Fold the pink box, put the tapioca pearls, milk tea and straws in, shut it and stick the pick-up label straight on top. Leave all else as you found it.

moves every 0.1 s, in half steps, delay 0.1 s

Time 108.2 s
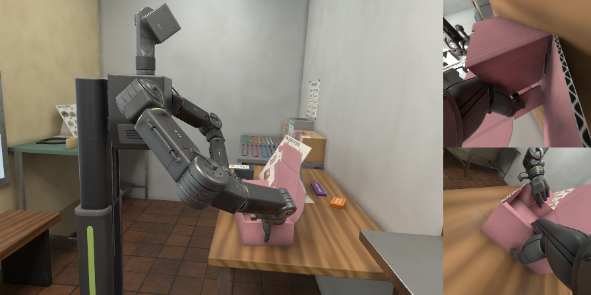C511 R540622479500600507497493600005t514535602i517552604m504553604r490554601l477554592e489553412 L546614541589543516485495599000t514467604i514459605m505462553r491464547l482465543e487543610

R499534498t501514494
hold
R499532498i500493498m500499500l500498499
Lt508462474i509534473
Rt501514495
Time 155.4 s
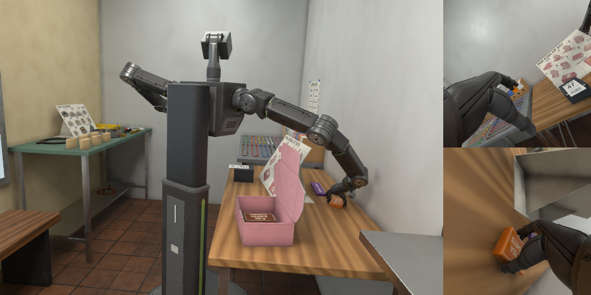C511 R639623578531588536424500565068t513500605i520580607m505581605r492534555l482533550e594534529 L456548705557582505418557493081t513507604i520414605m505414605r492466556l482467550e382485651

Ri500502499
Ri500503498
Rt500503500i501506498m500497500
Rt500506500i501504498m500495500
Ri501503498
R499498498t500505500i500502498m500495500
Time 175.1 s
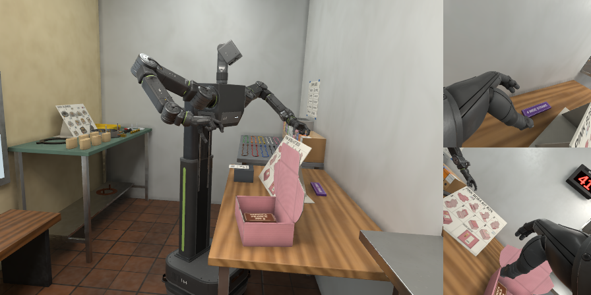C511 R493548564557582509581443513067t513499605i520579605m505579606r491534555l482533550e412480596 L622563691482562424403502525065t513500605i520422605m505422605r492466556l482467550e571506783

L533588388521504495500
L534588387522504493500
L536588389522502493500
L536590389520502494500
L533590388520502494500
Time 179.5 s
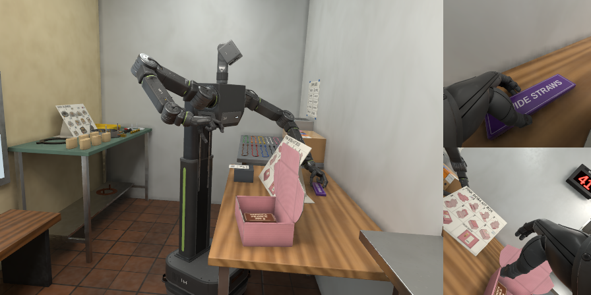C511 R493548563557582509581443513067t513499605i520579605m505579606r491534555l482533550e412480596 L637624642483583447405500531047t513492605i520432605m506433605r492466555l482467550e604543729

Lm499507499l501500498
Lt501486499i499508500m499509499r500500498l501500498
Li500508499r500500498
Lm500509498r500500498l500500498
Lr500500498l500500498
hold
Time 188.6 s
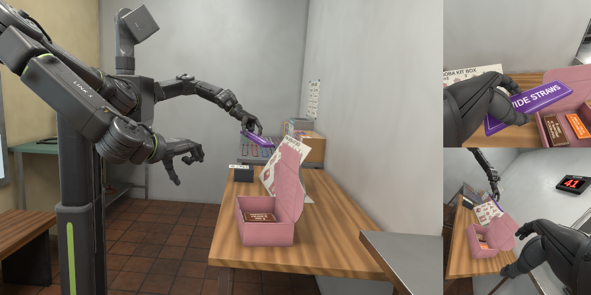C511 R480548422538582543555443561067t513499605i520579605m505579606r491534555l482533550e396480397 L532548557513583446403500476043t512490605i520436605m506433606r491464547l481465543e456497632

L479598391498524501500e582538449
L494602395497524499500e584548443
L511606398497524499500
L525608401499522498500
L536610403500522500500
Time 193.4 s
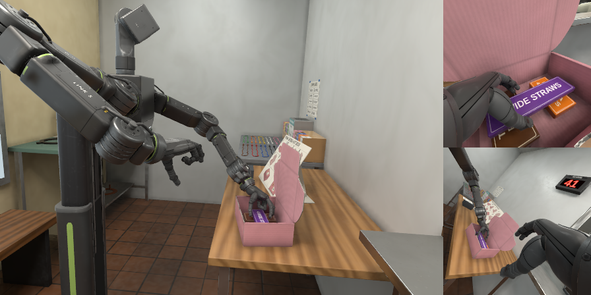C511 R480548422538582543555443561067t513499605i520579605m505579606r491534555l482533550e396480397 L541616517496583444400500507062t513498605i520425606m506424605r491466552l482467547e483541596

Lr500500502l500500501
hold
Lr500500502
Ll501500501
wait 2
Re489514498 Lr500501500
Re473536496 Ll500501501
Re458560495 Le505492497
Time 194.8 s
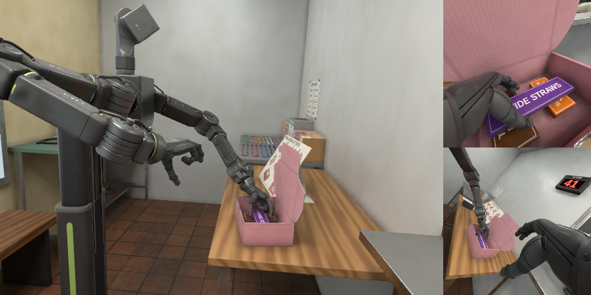C511 R479548422538582543555443561067t513499605i520579605m505579606r491534555l482533550e385497397 L541616517496583444400500507061t513498605i520424606m506424605r491467555l482467550e483540596

Re470600506
R512498521t500494500i500506500m500506499e487586499 L497486502t500496500i500503500m499505500
R540500555502504499500t500490499i500508500m500511500e517560486 L497468502t500491500
R567500588502506496500i500507500 L498436501i500503500m500505500
R583500608504506495500i500505499m500505500 L498402501t500497500i500503500m500505500
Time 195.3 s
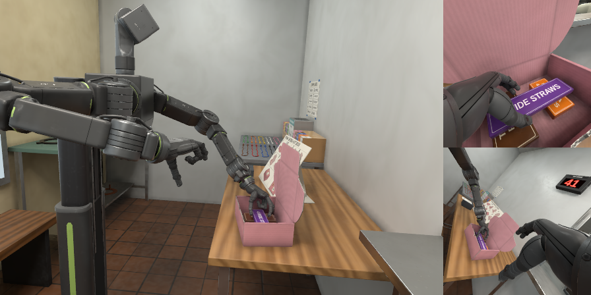C511 R484549427539581543555442560081t513491604i520587605m505588606r491534555l482533550e384511396 L540612517496583444400500506051t513491605i520427606m505428605r491467555l482467550e484537597

R588498619505506494500 L498388501497496499500t500498500i500503500
R588500622505508494500 L497392502493490497500i500503500
R589500623505508494500 L495412503488480496500t500500499i500499500e489478534
R589500623505508494500 L495436503484470494500t500494499i500502499m500503499l500500499e480514531
R590500625504508492500 L497454502480462492500t500500499i500500499m500501500l501500500e474540525
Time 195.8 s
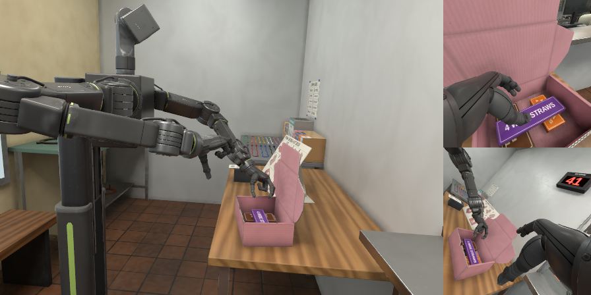C511 R502549449544579543556438555081t512490603i520588605m505589605r491534555l482533550e406512387 L540594517502580441400501498045t513489604i520430606m505433605r491467555l482467550e483529603

R590500625504508492500 L497466502477458491500t500495500i500503500m500503500e471558517
R590500625504508492500 L497470502476456490500t500502500m500499500e472558512
R590500625505508494500 L495470503475456488500
R590500625505508494500 L495470503475456488500m500498500
R590500625505510494500 L497470502475456488500
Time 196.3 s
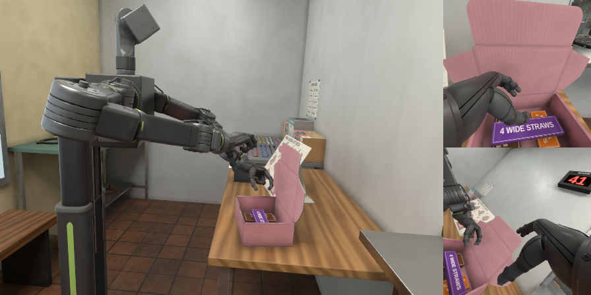C511 R520549472549575544556434551081t512490603i520588605m505589605r491534555l482533550e438514386 L541588517525570433405505470043t513488604i520433605m505433605r491467555l482467550e478539606

R590500625505508494500e661544560 L496470501476456490500
R590502625505510494500e654546574 L496472501476456490500
R589504623505508494500e645540585 L496472501476456490500
R589502623505508494500e636538596 L494472499476456490500e485556467
R574502605504508495500 L494470499476454490500e480564460
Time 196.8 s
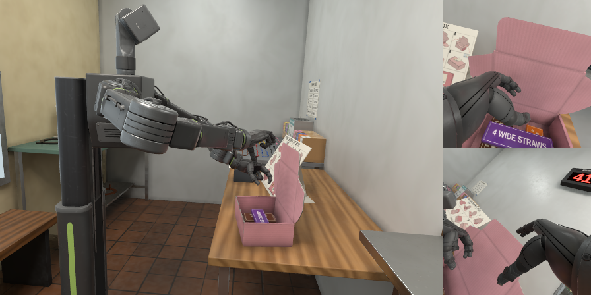C511 R538549495554572544555430546081t512490603i520588605m505589605r491534555l482533550e467521399 L541582517548558434418504443044t513489604i520433606m505433605r491467555l482467550e476548603

R548500571 L494470499476454490500e476570454
L494476499479462490500e478560457
R506500515 Le484542470
hold
L498496501499494498500
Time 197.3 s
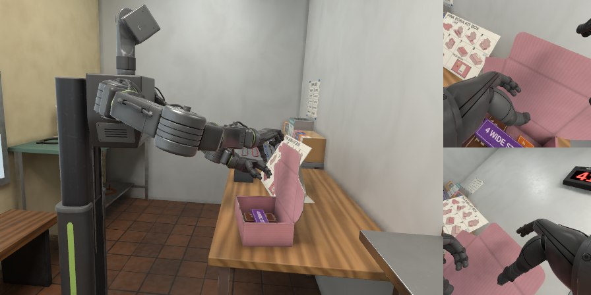C511 R545549504556571543556429543081t512490603i520588605m505589605r491534555l482533550e476524407 L541577517565547440432500426044t513489604i520433606m505433605r491467555l482467550e472558596

hold
hold
hold
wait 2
R524500500 L504498499
R552500501 L513496501e497506492
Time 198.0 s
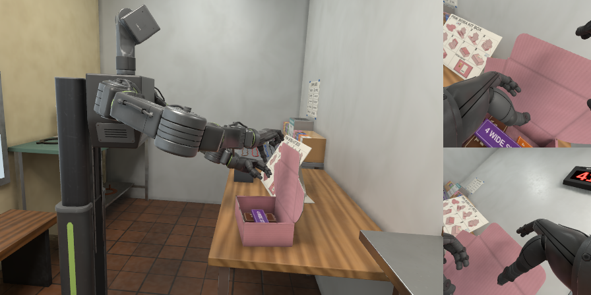C511 R545549504556571543556429543081t512490603i520588605m505589605r491534555l482533550e476524407 L541577517566547441433500426044t513489604i520433606m505433605r491467555l482467550e472558596

R574500503 L519496499e496510491
R580504504 L521496503e493512490
R563514503 L521494503e495512489
R541526504 L518494502e495510489
R517540500 L513496501e496508491
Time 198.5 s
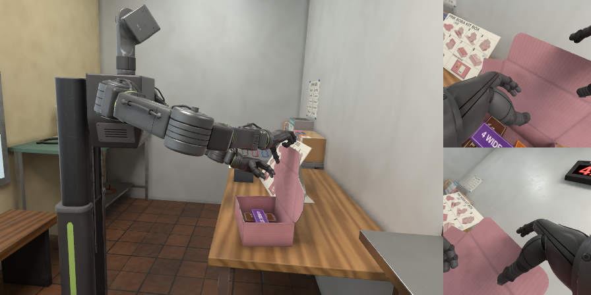C511 R558551504556571543556429544081t512490603i520588605m505589605r491534555l482533550e481525413 L545577517566547441433500426044t513489604i520433606m505433605r491467555l482467550e471560594

R493548500
R450546498
R410536496
R386528496 L498498501
R383526495i501495502e454518461
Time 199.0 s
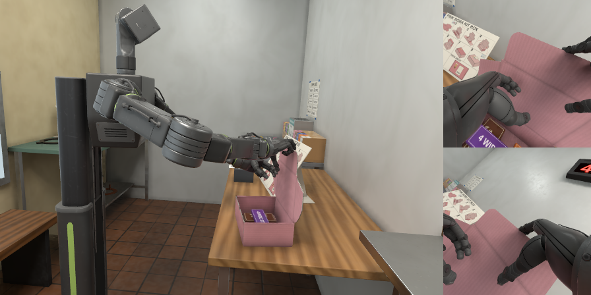C511 R552558504557570543555429543081t512490603i519595602m505589605r491534555l482533550e476532410 L547576517566547441433500426044t513489604i520433606m505433605r491467555l482467550e471561593

R396534496i501492503
R411544497i501491504
R427556499i501490504 Li501498500
R441566499i501490504 L499502506i501496500
R458572499i501490503 L489516534e467522522
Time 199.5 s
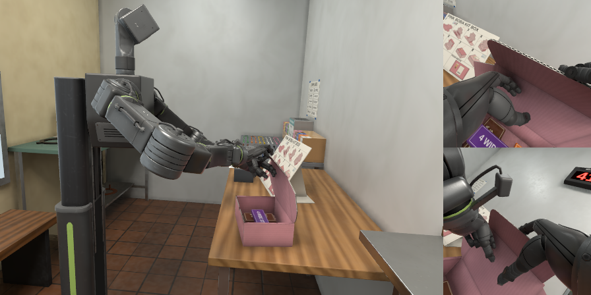C511 R534565503557570543555429543081t513490603i520592603m505589605r491534555l482533550e469537405 L546576517566547441433500425042t513489604i519436605m505433605r491467555l482467550e471561593

R474576501 L478532568i501495500e439530549
R494578502i500492503 L469544596500502500500i501494500e424524573
R512576504 L467544612500506500500i500498500e427502591
R534572504 L478526617503516501500i500501500e438470608
R547564505i499494502 L491504618505526504500e450438619
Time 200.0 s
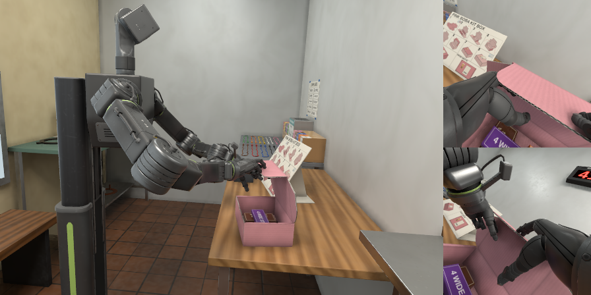C511 R532578503557570544555428543081t513489603i521587605m505591605r491534555l482533550e466545407 L542583531565547440432500427045t513489604i520431605m505433605r491467555l482467550e459563606

R553554503i499497501 L501486618506536505500e458414620
R551544504i499502499m501494501 L506474619507542507500e462398615
R538532503i500506498 L507468621507544507500e464388604
R520514501i500506498m500491502 L507464614507544507500
R482484498m499491502 L505470586505532504500
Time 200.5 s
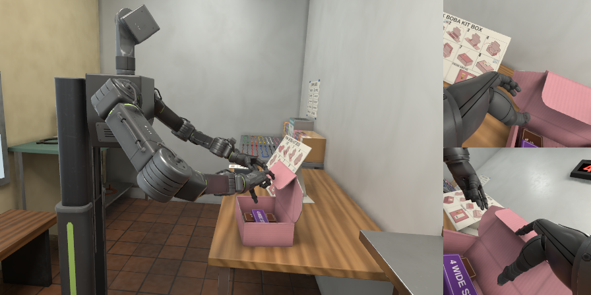C511 R540587503556570543555429543081t513489603i520584606m506593604r491534555l482533550e468550412 L543581553547553429416500445044t513489604i520432605m505433605r491467555l482467550e452545627

R446456496e494464470
R425434493i500503499m499494501e488452457 L500490522
R418428490502502503500m499496501e484448455
R437436478510504510500
R462452465517510518500m499499501
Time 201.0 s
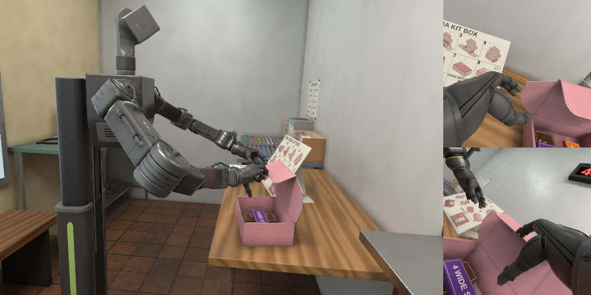C511 R531578503556570543556429543081t513489603i520588605m505586606r491534555l482533550e465543406 L543578561538554425411500455044t513489604i520432605m505433605r491467555l482467550e450539631

R489470452524514525500m500503500
R508482441527518530500m500504499
R518488434531518532500m500504499
R522492437531518532500
R516494453523514523500
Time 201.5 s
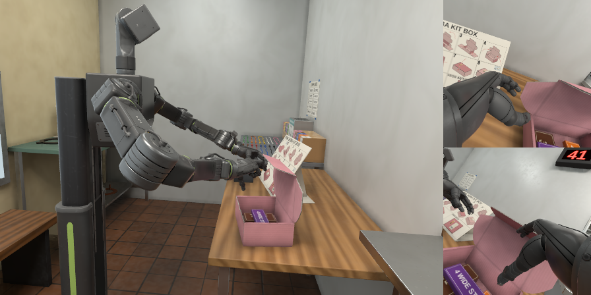C511 R529573493548572550571434525081t513490603i520589604m505589606r491534555l482533550e459538399 L543578561538554425411500455044t513489604i520432605m505433605r491467555l482467550e450539631

R510496472515510514500
hold
hold
hold
hold
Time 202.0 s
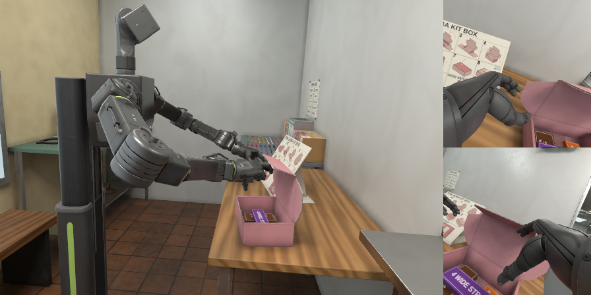C511 R531573489545571553578439516081t513490603i520589604m505590605r491534555l482533550e458537398 L543578561538554425411500455044t513489604i520432605m505433605r491467555l482467550e450539631

hold
hold
L497498499
L496498498
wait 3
R505498479510506510500t500505501i500495501m500495500 L535500515t500499500i500502500m500502500
R512500461518512519500t500511501i500489501m500489500 L567500527t500495500i499503500
R519500443526516528500t500512501i500488500m500489500 L582498521t500498500i500502500
R522500437531518532500t500512500m500489500 L573498504t500498500i500501500m500501500
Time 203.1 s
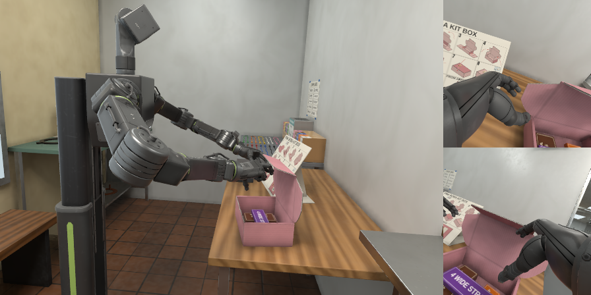C511 R532573485543571555581443510072t513497605i520580607m505582605r491534555l482533550e456536397 L548578563538554425411500455040t513487604i520434605m505434605r491467555l482467550e454538629

R523498434534520532500t500512500i500493499m500488500 L548496475t500493500i500504500m500504500r500499499l500500499
R523500434534522532500t500512500i500489500m500488500 L528496452t500499500i500501500m500501500r500499500l500500501
R521498435532522534500t500506500i500489500m500489500 L513498438t500494500i500503500m500503500l500500499e537518465
R523498434532522534500t500504500i500495500m500495500 L509498436t500502500i500501500m500500501r500500501l500500501e532520466
R523498434531520532500t500503500i500497500m500497500 L506498452m501500500e526512475
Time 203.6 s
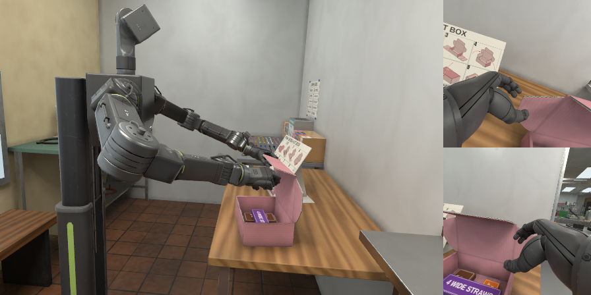C511 R537573473536567565592462488041t513512605i520565605m505565606r491534555l482533550e452532393 L557578557538554425411500455033t513482604i520437605m505437605r491466555l482467550e461540624

R523500434531520532500t500499500i500499500 L503498472m500499500
R523502434532520534500t500504500i500497500m500496499r500500499 Li500499500
R524502435532520534500t500501500i500499500m500499500r500501500
R534504443530520530500t500504500i500498500m500498500r500501500
R548508450524516525500t500501500i500501500m500501500r500500501
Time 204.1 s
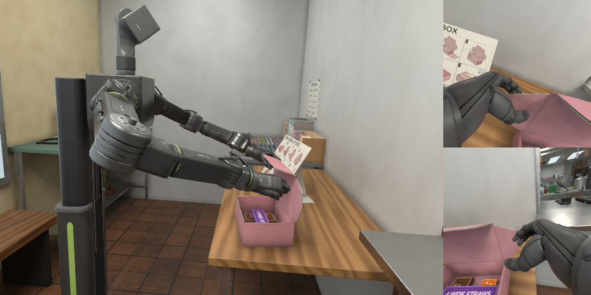C511 R541573461531559575595488470035t513515605i520563605m505562605r491534555l482533550e450527391 L558578552538554425411500455036t513485604i520437605m505436605r491466556l482467550e463541622

R573516465517512518500e553492522
R593522480i500501500e575500536
R594522504e584506545
R581518523e574510544
R552510544e559516540
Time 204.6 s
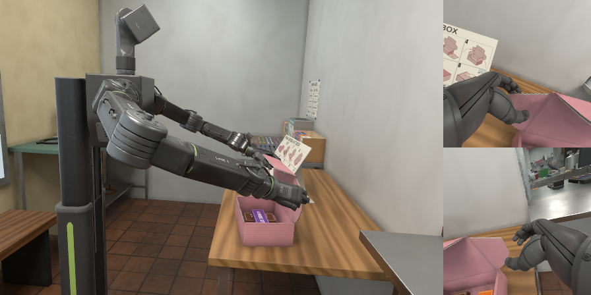C511 R556577456530554579593500464035t513516605i520563605m505563605r492534556l482533550e461527397 L558578552538554425411500455036t513485604i520437605m505436605r491466556l482467550e463541622

R528506559e542524534
R510500568e532524529
R503500568e528524527
R500498553e521516520
Re513510513
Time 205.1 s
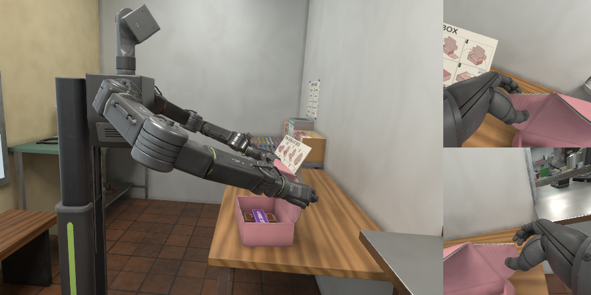C511 R562578467530555578593500464035t513516605i520563605m505563605r492534556l482533550e468531402 L558578552538554425411500455036t513485604i520437605m505436605r491466556l482467550e463541622

hold
hold
hold
hold
Rt500505500i500495500m500495500 Lt500495500i500505500m500505500
L500500500
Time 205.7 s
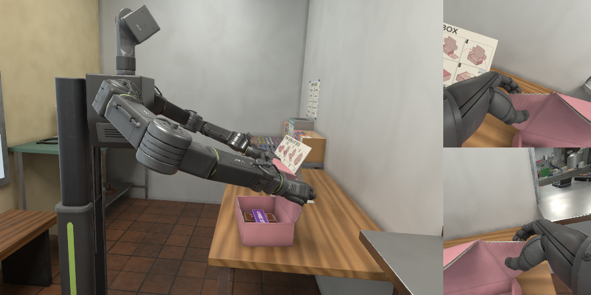C511 R562578470530555578593500464035t513516605i520563605m505563605r492534556l482533550e468532403 L558578552538554425411500455036t513485604i520437605m505436605r491466556l482467550e463541622

R498498501t500505500i500495500 Li500505500m500505500
Rt500505500i500495500m500495500 L500498500t500497500i500505500m500505500
Rt500505500i500495500m500495500 L498498501t500497500i500505500m500505500
Rt500505500i500495500 Lt500497500i500505500m500505500
Rt500504500i500495500m500495500 Lt500497500i500505500m500505500
